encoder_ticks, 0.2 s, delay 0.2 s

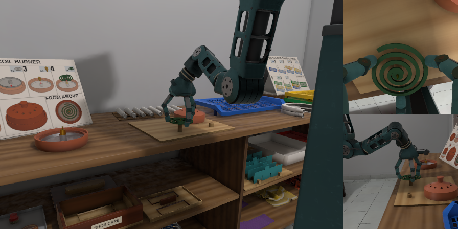R joints 31 4 110 34 -92 127, 409 -125 57, 0 0 -100, -87 -50 0, 88, tips 0 -52 152, 45 26 152, -46 27 152. Torso joints 635. Camera -159 572 274, 65 -73 -22, -74 -67 3
2398,2093,3303,2434,1005,3495,88,0,-52,152,45,26,152,-46,27,152,635

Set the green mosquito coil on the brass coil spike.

2396,2101,3327,2435,980,3514,73,0,-48,152,40,24,152,-39,23,152,636
